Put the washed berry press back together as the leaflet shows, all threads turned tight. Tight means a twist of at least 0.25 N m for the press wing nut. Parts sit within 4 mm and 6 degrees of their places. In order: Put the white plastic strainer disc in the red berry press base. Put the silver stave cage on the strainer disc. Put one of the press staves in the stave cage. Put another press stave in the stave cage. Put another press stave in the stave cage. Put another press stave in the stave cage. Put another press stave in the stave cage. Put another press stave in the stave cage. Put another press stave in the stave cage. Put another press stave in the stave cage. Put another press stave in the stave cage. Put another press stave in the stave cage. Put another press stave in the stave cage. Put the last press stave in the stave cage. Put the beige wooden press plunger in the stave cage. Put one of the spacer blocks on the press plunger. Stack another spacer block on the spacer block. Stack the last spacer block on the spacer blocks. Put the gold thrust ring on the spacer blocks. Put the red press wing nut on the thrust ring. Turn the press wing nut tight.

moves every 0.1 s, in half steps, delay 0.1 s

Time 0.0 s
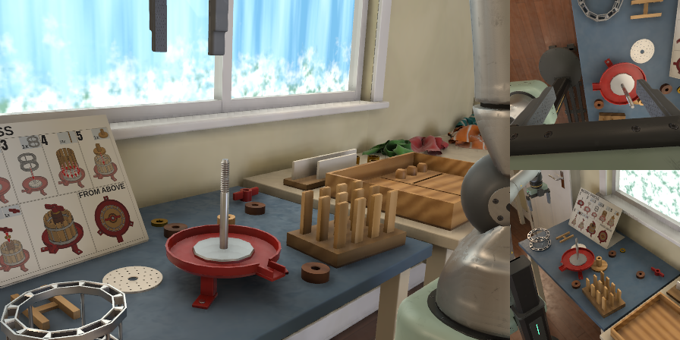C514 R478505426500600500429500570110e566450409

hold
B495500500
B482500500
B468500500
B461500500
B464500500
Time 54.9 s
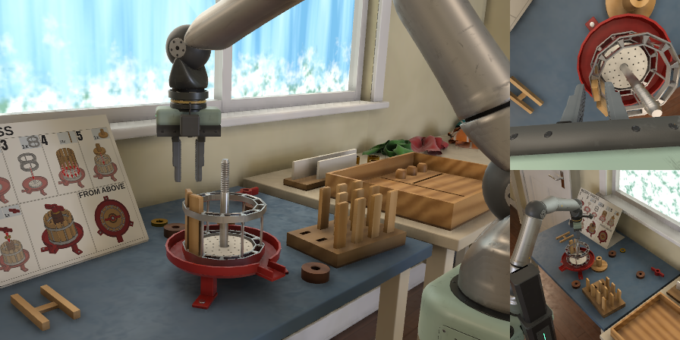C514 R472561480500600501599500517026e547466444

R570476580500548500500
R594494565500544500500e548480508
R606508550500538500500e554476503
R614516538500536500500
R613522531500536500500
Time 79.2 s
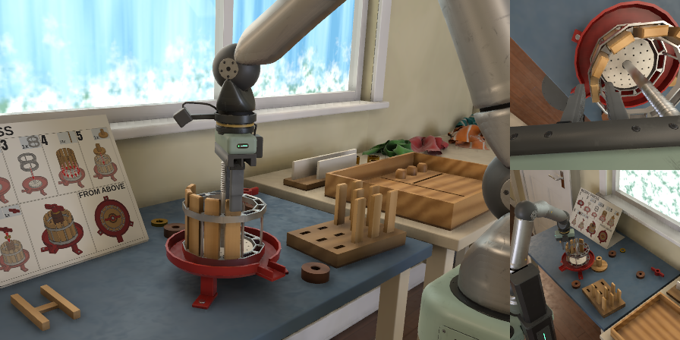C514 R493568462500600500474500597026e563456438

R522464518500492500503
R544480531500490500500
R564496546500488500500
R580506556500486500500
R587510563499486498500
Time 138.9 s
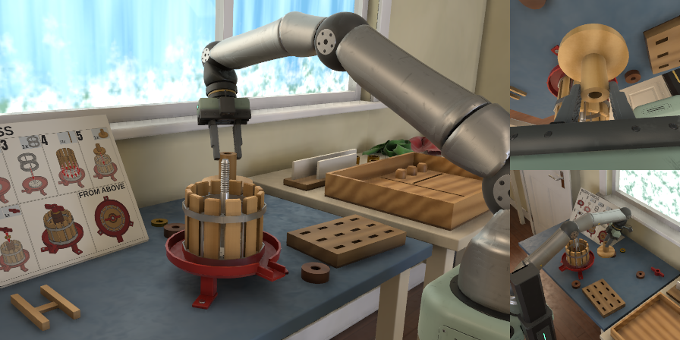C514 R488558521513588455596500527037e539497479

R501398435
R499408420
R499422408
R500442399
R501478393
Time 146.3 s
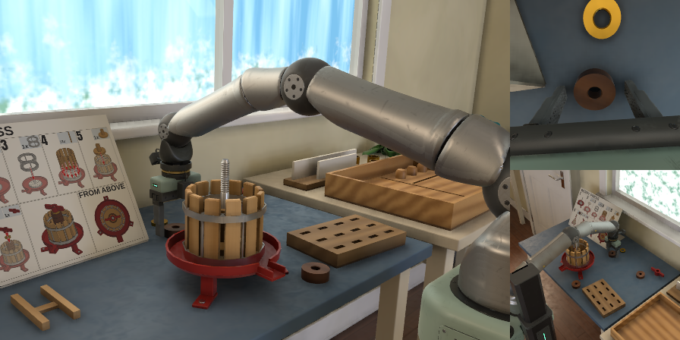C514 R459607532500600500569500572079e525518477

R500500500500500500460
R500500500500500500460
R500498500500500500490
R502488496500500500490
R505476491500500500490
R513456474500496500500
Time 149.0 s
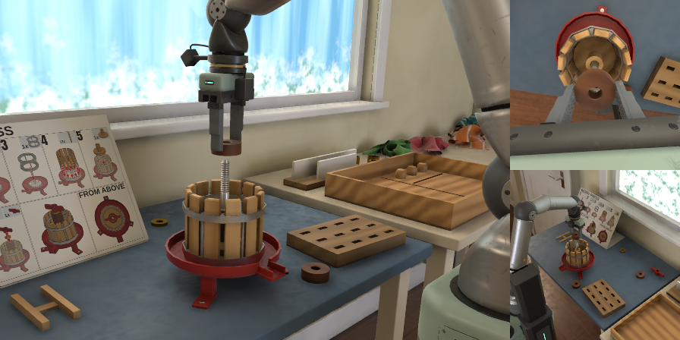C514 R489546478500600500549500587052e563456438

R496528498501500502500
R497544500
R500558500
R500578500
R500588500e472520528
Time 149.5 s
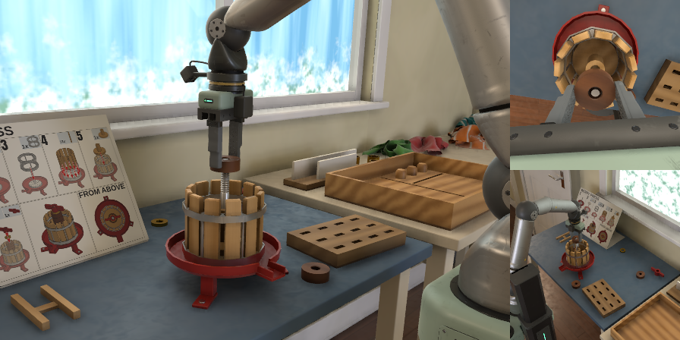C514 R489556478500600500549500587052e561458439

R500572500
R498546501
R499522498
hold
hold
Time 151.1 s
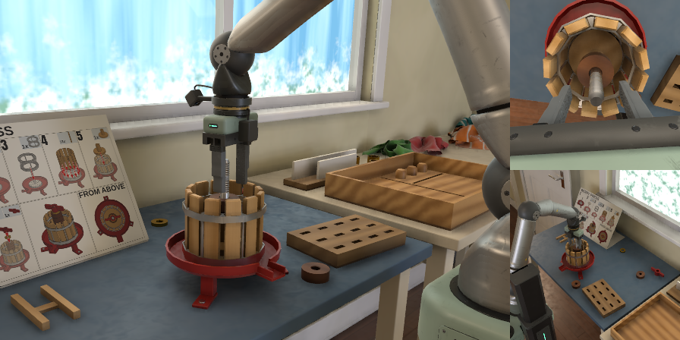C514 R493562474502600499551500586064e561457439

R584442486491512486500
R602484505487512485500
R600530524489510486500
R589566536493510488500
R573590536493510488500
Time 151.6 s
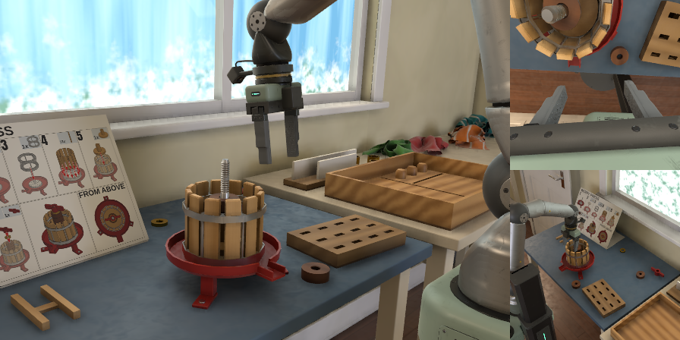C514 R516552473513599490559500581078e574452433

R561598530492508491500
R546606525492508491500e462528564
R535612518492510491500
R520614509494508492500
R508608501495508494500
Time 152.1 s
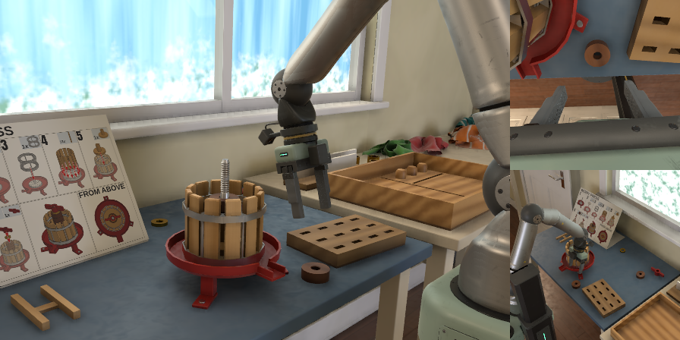C514 R531580481521596481566500575078e564459448

R502584499496506495500
R501556502497504497500
R500526500499502498500
R500508500
hold
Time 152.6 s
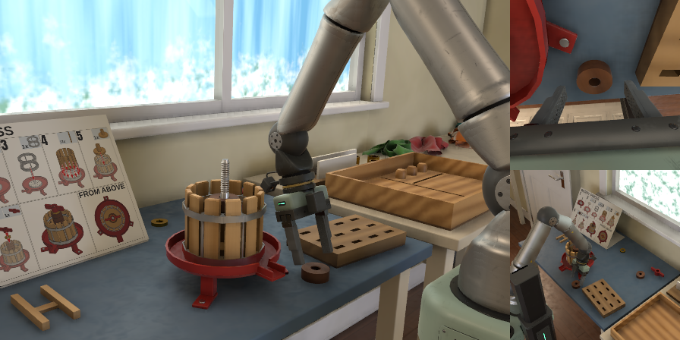C514 R532600481524594476570500572078e553469459

hold
R500498500
hold
hold
hold
R505516496
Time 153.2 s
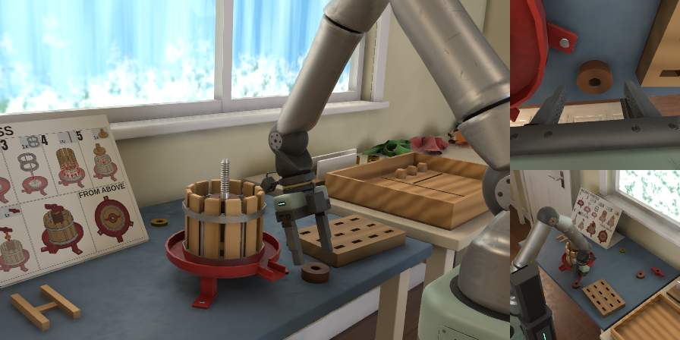C514 R532600481524594476570500572078e553469459

R506532492
R505534493
R505526496
R503514497
R502506499500500500460
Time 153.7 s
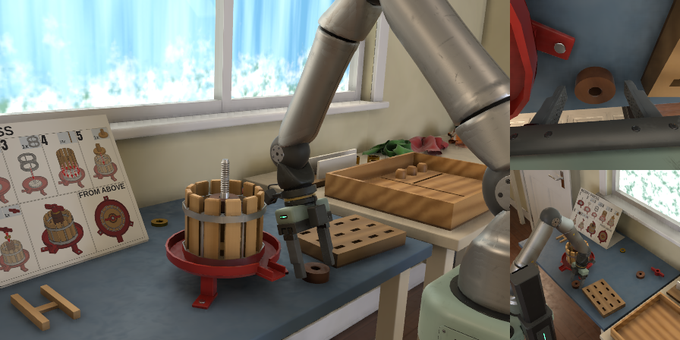C514 R533606480524594476570500572078e550472462

R500500500500500500460
R500500500500500500460
R500500500500500500490
R500496500499500498490
R498484501500500500490
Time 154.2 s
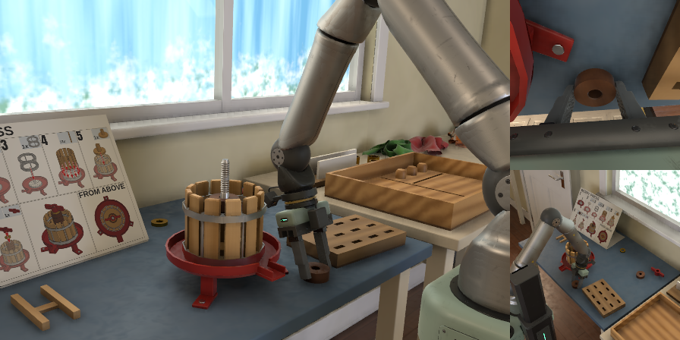C514 R534607480524594476570500572053e550473462

R498470507500498500500
R499444514500496500500
R498420523500494500500e540464473
R497400528500494500500e547460469
R497388531499492498500
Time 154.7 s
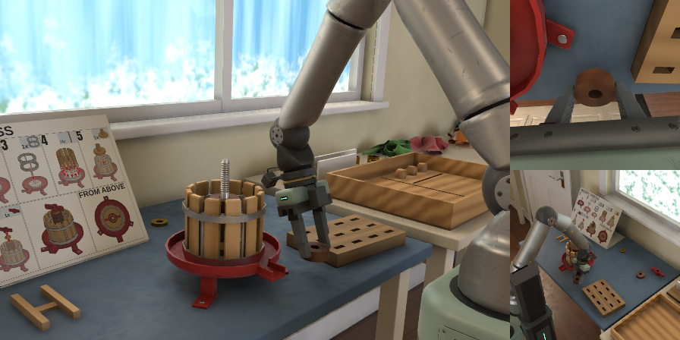C514 R533595483525594477568500574053e556467457

R492382528499490498500
R485382523500492500500
R469388513500492500500
R452392498499490498500
R435402483499490498500
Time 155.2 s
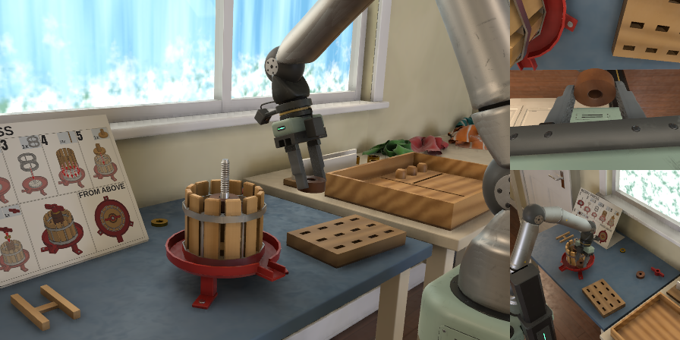C514 R529563489526594479562500578053e566458447

R422412471500490500500
R410430463500490500500
R402450462499490498500
R395488467499490498500e446528519
R398520473500490500500
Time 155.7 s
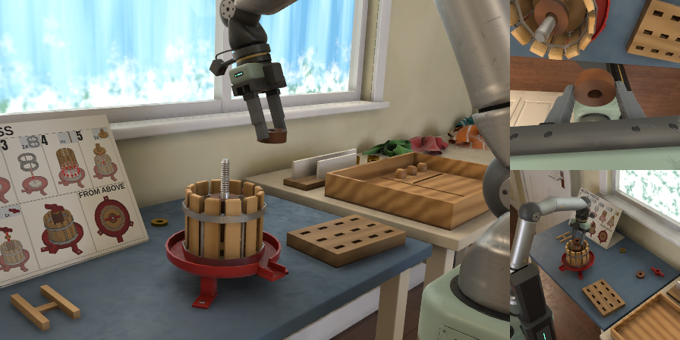C514 R507540482529594482554500584053e561458443

R422534484498492501500
R451534491
R477520498501498502500
hold
hold
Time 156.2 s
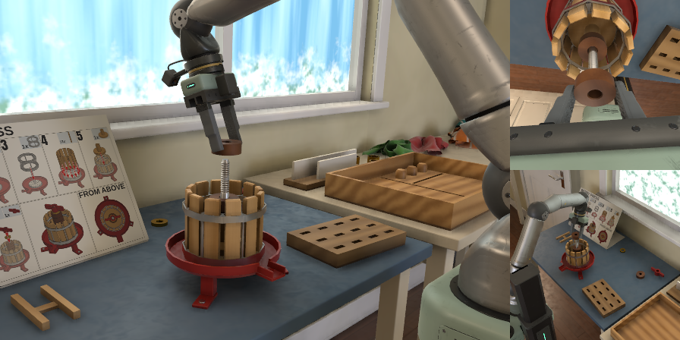C514 R490547477530594483549500587053e549466447

R500502500
hold
hold
hold
R500510500498500501500
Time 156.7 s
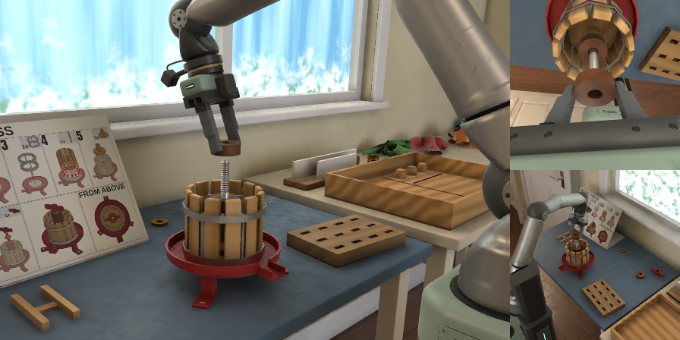C514 R489547477530594484549500587053e549466447

R500522500500500503500
R501534502
R500546500
R500562500
R500572500
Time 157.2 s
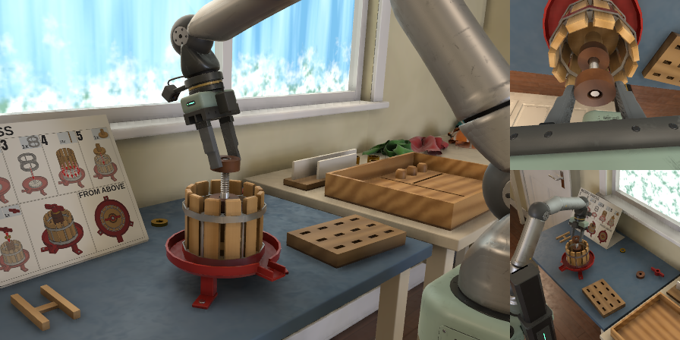C514 R489556477529594483549500587053e547467448

R499558498
R499538498
R500516500
R500506500
hold
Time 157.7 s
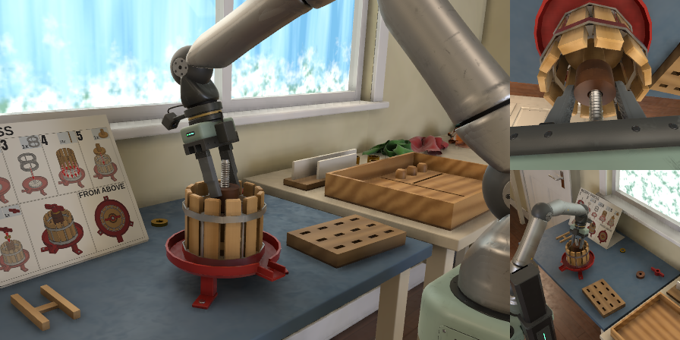C514 R489567477529594483549500587053e544470450

hold
R500502500500500500511
hold
hold
hold
R498490501
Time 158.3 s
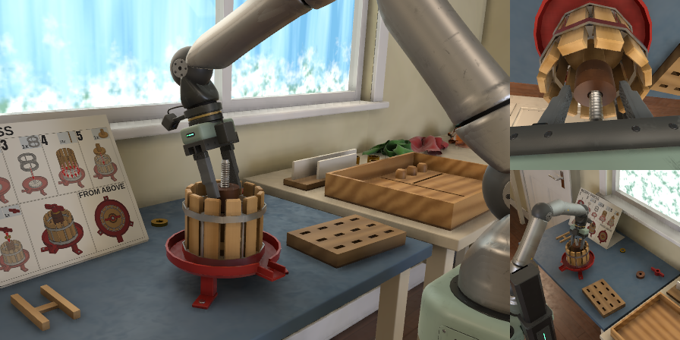C514 R489567477529594483549500587064e543470450

R493474504
R489470512501500502500
R491480523503502503500
R489488550502504506500e503510523
R483486581505506509500e499518537
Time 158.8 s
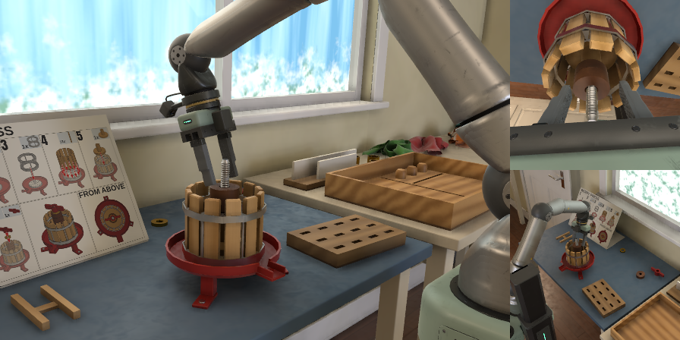C514 R487562481527595484550500587064e544470450

R484486606509506514500
R490488617510506515500
R502496622510508515514
R515506622511510517500
R529516618511510517500
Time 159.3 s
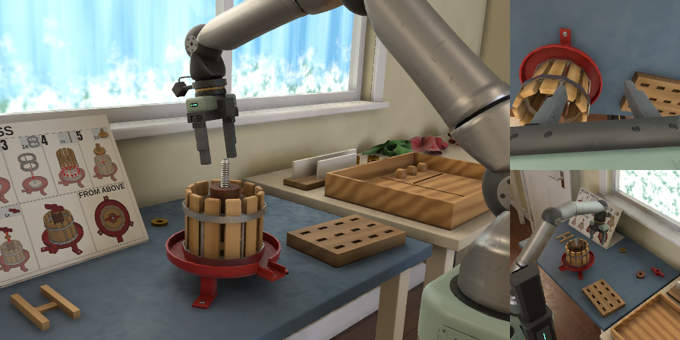C514 R485560512514599490555501583078e544476461

R541524614513508515500
R547534609511508514500
R546540604511508514500
R544554604513508515500
R537562599513508515500e526536551
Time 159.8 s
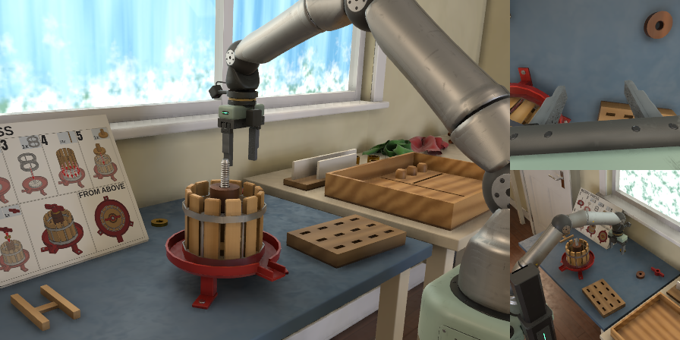C514 R496568543499600500562501579078e549482474

R530572594514508514500e521544555
R522582590514508514500
R516586585513508513500
R515588581513508513500
R512574568512506511500
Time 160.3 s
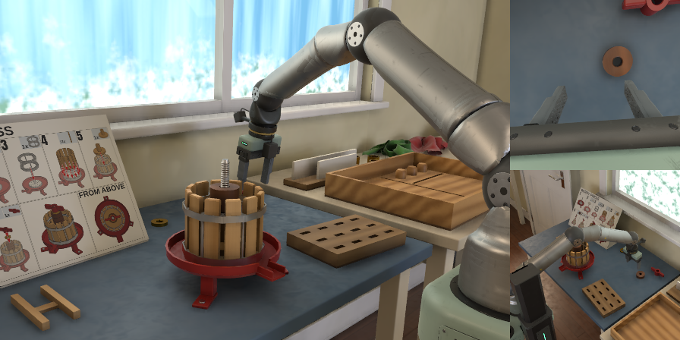C514 R502590568487598512568500574078e554496489

R509554549508504509500
R503532529505502506500
hold
hold
hold
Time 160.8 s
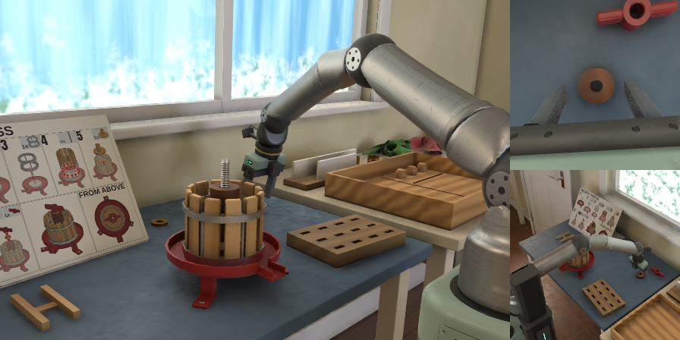C514 R504600578481597517570501572078e555507496

hold
hold
R500516503
R499532506502502499500
R499534506
R500524503
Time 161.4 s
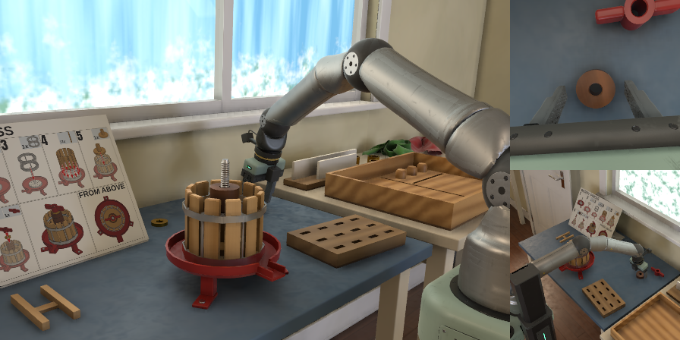C514 R504605579482597518570500571078e555509496

R500514503
R500506500500500500460
R500500500500500500460
R500500500500500500460
R500502500500500500460
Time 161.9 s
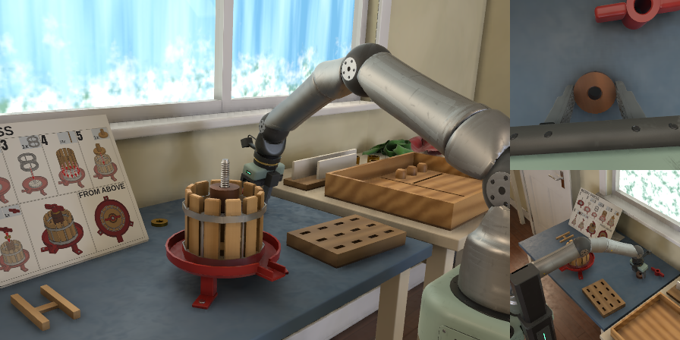C514 R504607579482597518570500571053e554511497

R500498500500500500490
R500490497500498500490
R498476491500498500490
R495456475500498500500
R493436459500496500500
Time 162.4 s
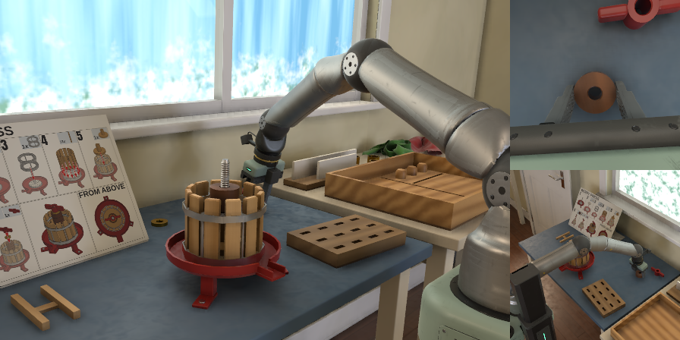C514 R504603577482597518569500572053e554509496

R491420445500494500500
R488410438500494500500
R486408429499494498500
R486410423497494500500
R487416420497492500500
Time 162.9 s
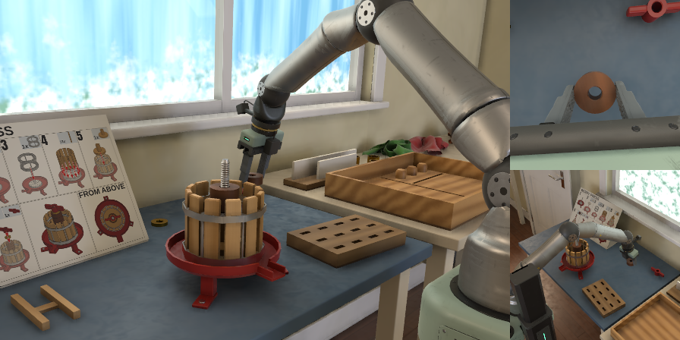C514 R501580560481597518566499576053e556487484

R484420415499492498500
R482428409500494500500
R481434404500494500500
R483440400497492500500
R482448396497492500500e525454436
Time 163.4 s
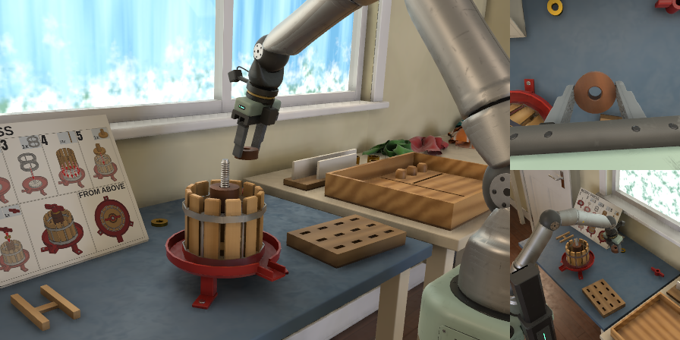C514 R497560536479596516560499580053e561468464

R481456394499494498500
R481460391499494498500
R480464390500492500500
R480468390500492500500
R480470390499494498500
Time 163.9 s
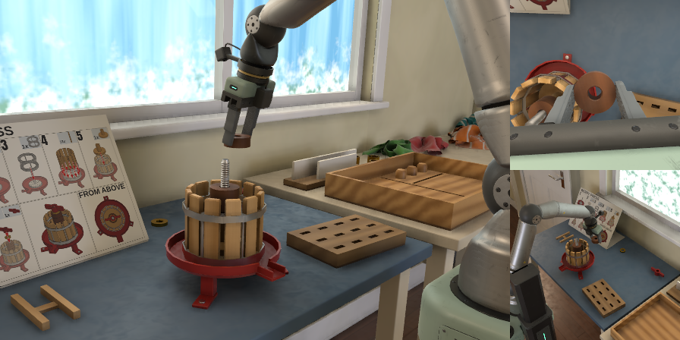C514 R492548505478596515555500584053e568457445

R481470391499494498500
R484478405500494500500
R488490425498494501500
R492512452
R497528474499496498500
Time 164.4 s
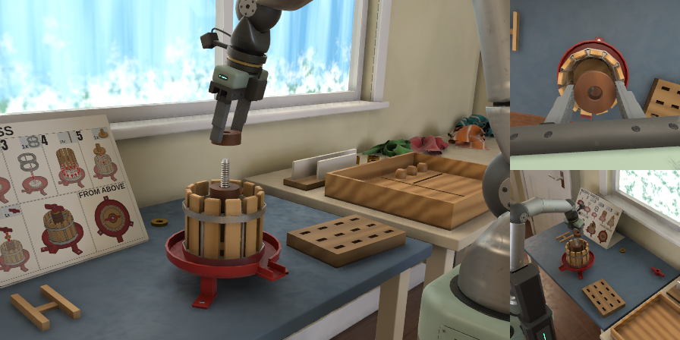C514 R488543480478597513550500586053e574452432

R497522490
R499508498
hold
hold
hold
R503512500
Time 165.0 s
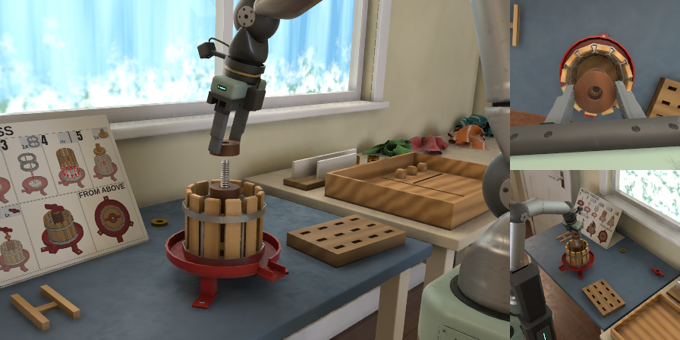C514 R488547478478597512549500587053e573452432

R503528500
R500546500
R500558500
R500556500
R500544500
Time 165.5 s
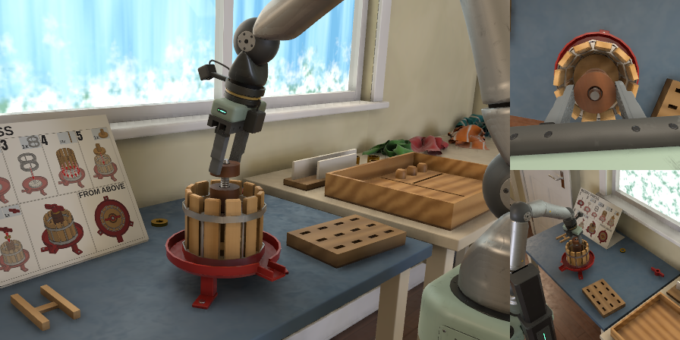C514 R488558478478597512549500587053e570453434

R500522500e496504514
R500506500
hold
hold
R500500500498500501511
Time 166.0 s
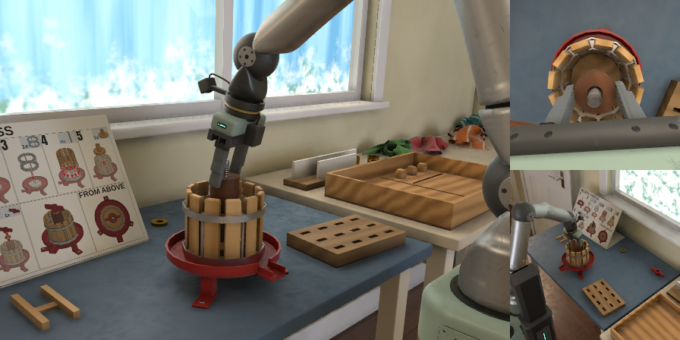C514 R488562478478597513549500587053e568455437

hold
R500500500
hold
R498496501
R495490504
R477484516
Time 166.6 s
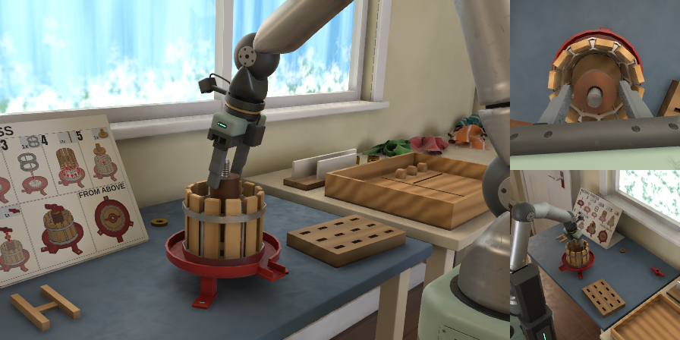C514 R488562478477597512549501587064e568455437

R451482532
R429488553
R417494573
R422508587
R435526597501500502500
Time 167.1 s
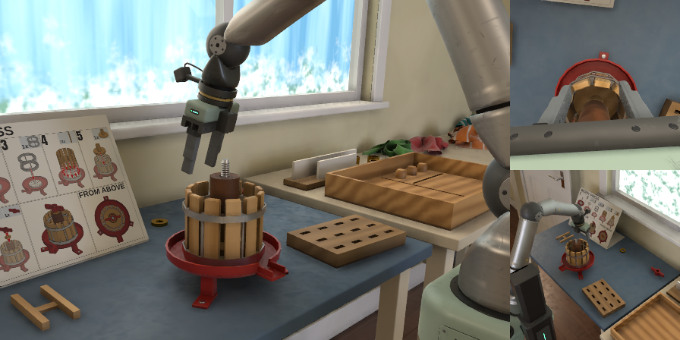C514 R473558489478597512549501587064e557460445

R451544602
R467558602
R474568601e464572573
R477572599e466580572
R473576594e464590566
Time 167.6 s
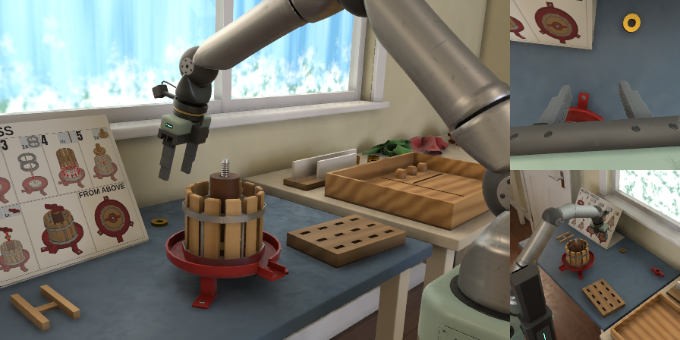C514 R460571517478597512549500587064e542479464

R468578591
R463580587
R461582581
R462572567
R471552550
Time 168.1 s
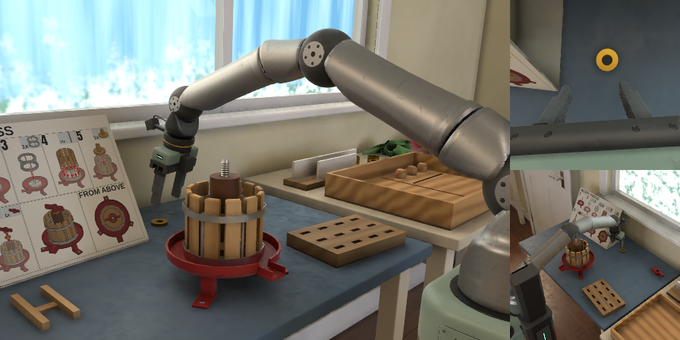C514 R450593541478597512549501587064e531510480

R483530530
hold
hold
hold
hold
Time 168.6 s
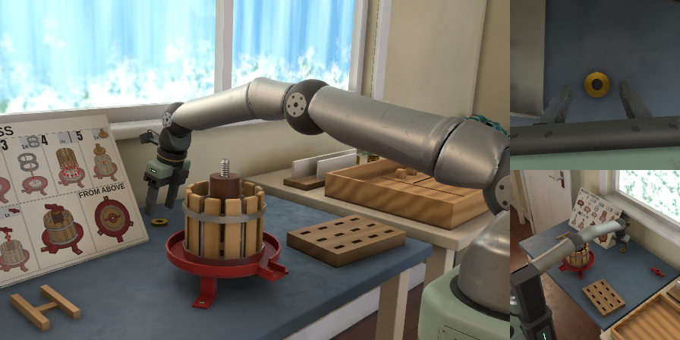C514 R446600548477597512549501587064e527527483

hold
R501518502
R501534504502500499500
R501536504
R497526503
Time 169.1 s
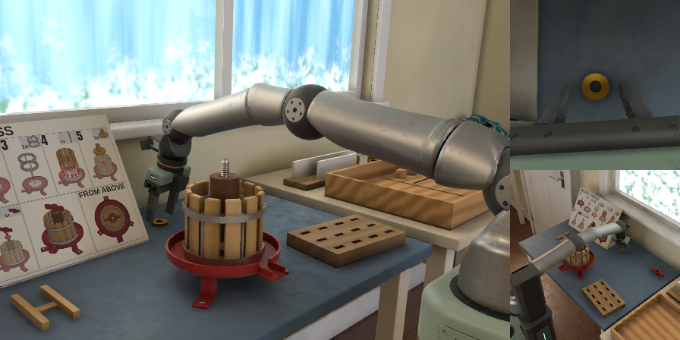C514 R446605549478597513549500587064e526530483

R498514501
R500506500500500500460
R500498500501500502460
R500500500500500500460
R500500500500500500490
